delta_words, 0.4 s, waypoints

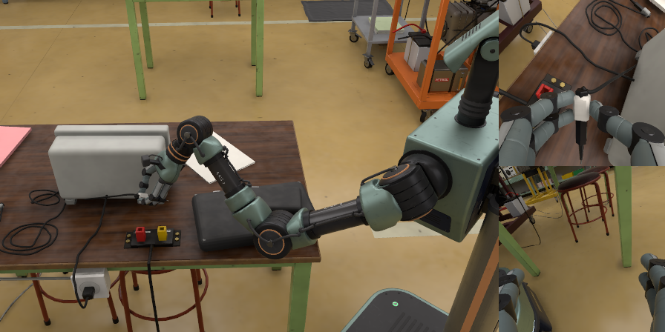R 497 1249 1447, -90 37 -23, -15 23 96, 126, tips 0 -75 146, 12 74 147, -12 74 147. L -272 823 1004, -61 79 -7, -41 -24 88, 12, tips 0 15 145, 12 -15 146, -12 -14 146. Camera 1678, 0 59 81, 100 0 0

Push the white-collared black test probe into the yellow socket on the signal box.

R right 0 tipaway 0 L right 1 up 3 near 1 tipleft 1 close 12t500477488i500517493m500518492
